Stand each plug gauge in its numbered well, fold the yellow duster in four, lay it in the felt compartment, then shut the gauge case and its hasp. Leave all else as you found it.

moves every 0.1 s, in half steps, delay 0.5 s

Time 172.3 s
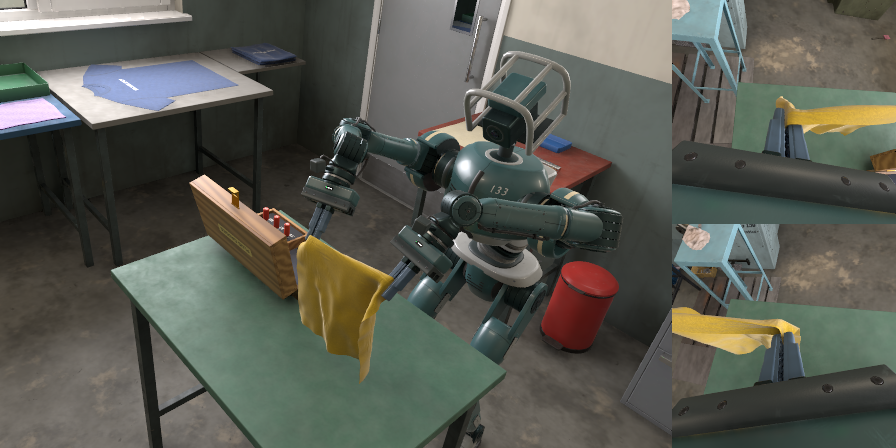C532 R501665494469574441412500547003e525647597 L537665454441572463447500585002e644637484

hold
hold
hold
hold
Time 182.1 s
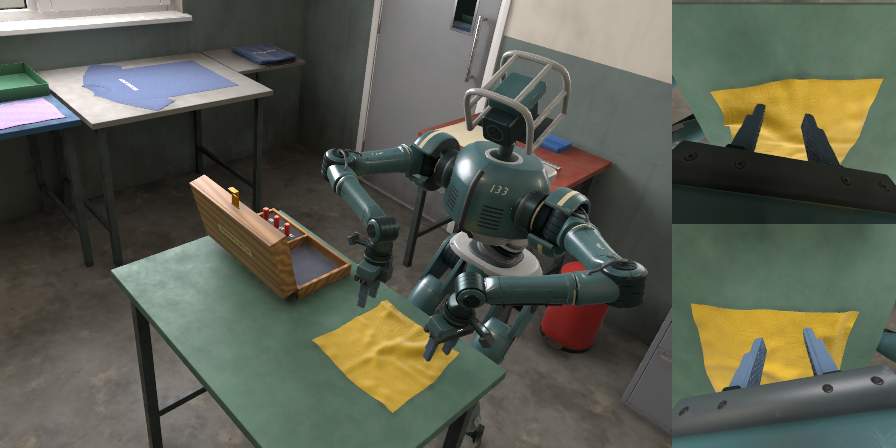C532 R541731529495600498555505583047e517672600 L580731484488599511413494451046e661661473

hold
R500500500
hold
L500502500
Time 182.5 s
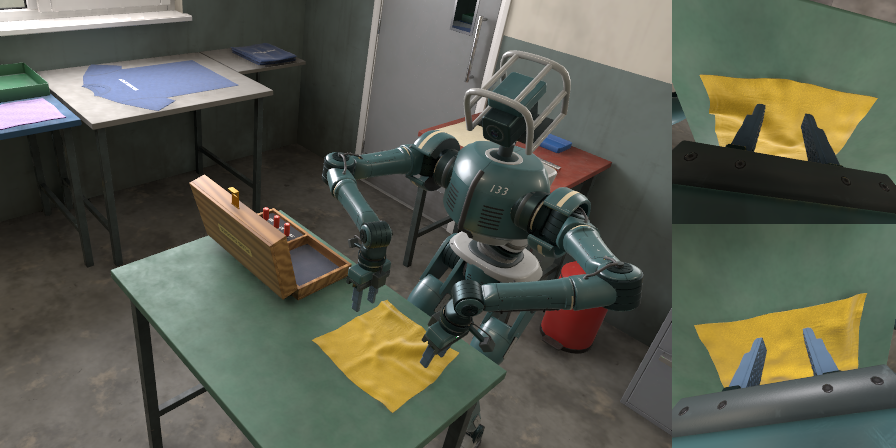C532 R539733527499600500573501568047e518674598 L577733483486598515425499434046e659662473

R498510498 L498510500
R496522497 L498520498500498500500
R495542495500498500500 L497538495e490508500
R493554493 L497554495500498500500
R495556495500498500500 L496556497
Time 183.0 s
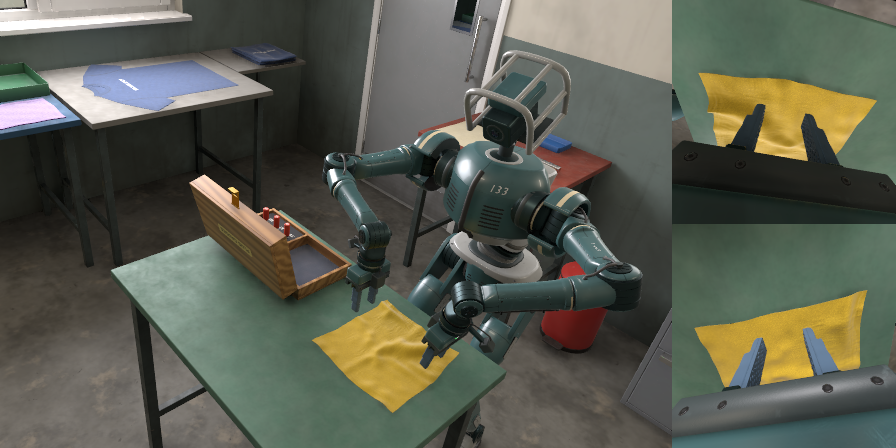C532 R539734527500600500574500567047e518674598 L577733482486598516426500433046e659663473

R498550498 L500548500
R498536500 L500532500
R500520500 L500520500
R500514500 L500510500
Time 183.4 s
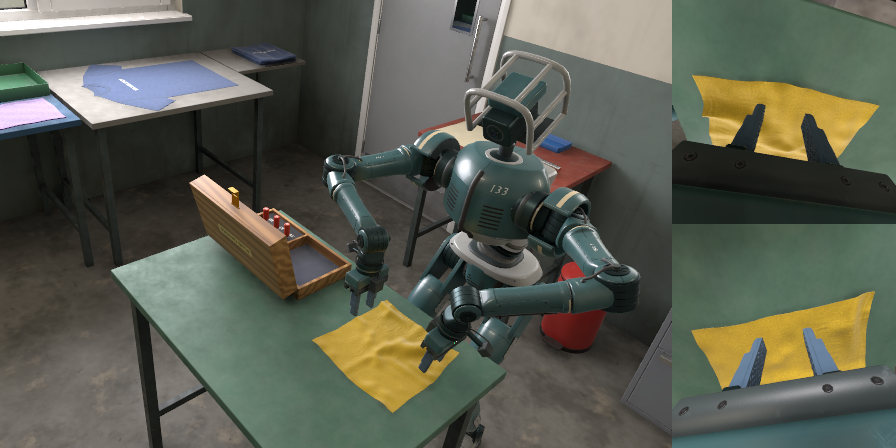C532 R538738526500600500574500567047e518677598 L577737482486598516426500433046e658664473

R500516500500500500490 L500510500500498500490
R500516500500500500490 L500512500500498500490
R498518500500500500490 L500514500500500498490
R498518500500500500490 L502514500500500498490
